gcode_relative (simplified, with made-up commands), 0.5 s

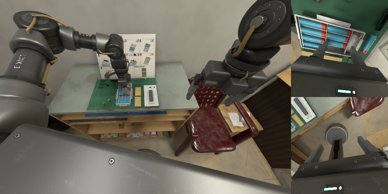R 337 -147 1171, 0 0 -100, 0 -100 0, 110. L 518 237 925, 0 0 -100, 97 26 0, 71. Base. Camera 121 15 1430, 57 12 -81, 21 -98 0

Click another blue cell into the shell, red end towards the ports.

T2 G91 G1 X1.3 Y0.2 Z-10.6
